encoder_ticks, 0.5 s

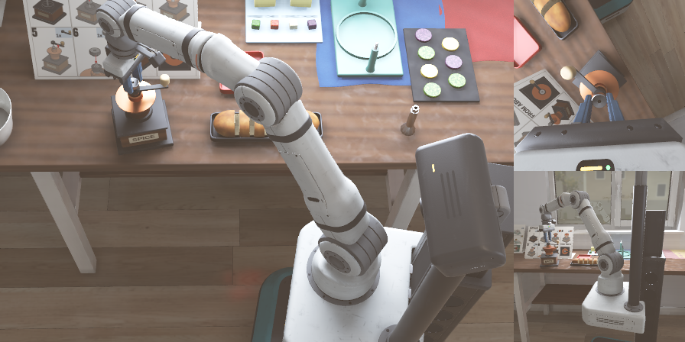R joints 28 30 75 0 75 -9, 591 -283 191, 0 0 -100, 33 94 0, 26. Torso joints 355. Base. Camera 185 652 1533, 6 -49 -87, -99 -16 2
2367,2390,2898,2047,2902,1947,26,355,0,0,2048

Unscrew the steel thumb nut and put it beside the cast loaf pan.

2368,2393,2894,2050,2909,1221,0,355,0,0,2048
